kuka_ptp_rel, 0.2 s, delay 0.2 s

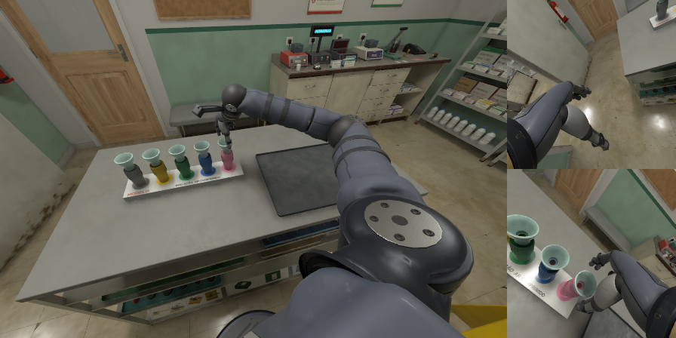R joints 73 58 -65 98 53 -78 53, 615 -339 181, 0 1 -100, 96 -27 0, 79, tips 15 0 125, 24 94 126, 6 94 125, -10 40 66, -21 39 59. L joints -29 68 73 118 85 -98 7, 349 505 295, 0 0 -100, -100 0 0, 96, tips 15 12 123, 21 -106 124, 4 -106 125, -13 -107 122, -28 -104 102. Torso joints 724. Base. Head -41 45. Camera 112 -53 579, 54 -46 -70, -65 -76 0

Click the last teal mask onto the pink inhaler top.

R: PTP_REL {A1 -0.39, A2 -0.01, A3 -0.10, A4 0.07, A5 -0.32, A6 0.32, A7 0.25}
R: GRIP(66.8)
R: SET_thumb({thumb_x 0.1, thumb_y 3.2, thumb_z 0.0})
R: SET_index({index_x 0.1, index_y -1.9, index_z 0.0})
R: SET_middle({middle_x 0.5, middle_y -4.1, middle_z 0.0})
L: PTP_REL {A1 0.00, A2 -0.04, A3 0.02, A4 -0.03, A5 0.00, A6 -0.01, A7 -0.06}
